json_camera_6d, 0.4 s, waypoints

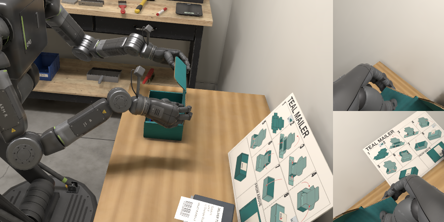R 59 -8 1145, 62 -4 78, 71 44 -55, 15, tips 15 31 124, 24 59 126, 6 62 125, -10 40 67, -22 39 60. L 70 -160 1366, 57 74 -36, -77 33 -55, 9, tips 15 -33 125, 24 -58 126, 6 -56 126, -10 -41 66, -21 -39 60. Base. Camera 1637, 8 -82 -56
{"right": {"position": [0.059, -0.008, 1.145], "rotation": [0.322, -0.898, -0.300, 0.714, 0.439, -0.546], "gripper": 0.015, "thumb": [0.015, 0.031, 0.124], "index": [0.024, 0.059, 0.126], "middle": [0.006, 0.062, 0.125], "ring": [-0.010, 0.040, 0.067], "little": [-0.022, 0.039, 0.060]}, "left": {"position": [0.070, -0.160, 1.366], "rotation": [0.290, -0.591, -0.753, -0.766, 0.327, -0.553], "gripper": 0.009, "thumb": [0.015, -0.033, 0.125], "index": [0.024, -0.058, 0.126], "middle": [0.006, -0.056, 0.126], "ring": [-0.010, -0.041, 0.066], "little": [-0.021, -0.039, 0.060]}, "base": [0.000, 0.000, 0.000]}

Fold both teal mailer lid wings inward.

{"right": {"position": [0.059, -0.008, 1.145], "rotation": [0.322, -0.898, -0.300, 0.714, 0.438, -0.546], "gripper": 0.005, "thumb": [0.015, 0.034, 0.124], "index": [0.024, 0.057, 0.125], "middle": [0.006, 0.055, 0.125], "ring": [-0.010, 0.040, 0.067], "little": [-0.021, 0.039, 0.059]}, "left": {"position": [0.071, -0.161, 1.366], "rotation": [0.286, -0.590, -0.755, -0.770, 0.326, -0.548], "gripper": 0.000, "thumb": [0.016, -0.046, 0.121], "index": [0.023, -0.052, 0.124], "middle": [0.006, -0.050, 0.123], "ring": [-0.010, -0.041, 0.064], "little": [-0.021, -0.039, 0.058]}, "base": [0.000, 0.000, 0.001]}
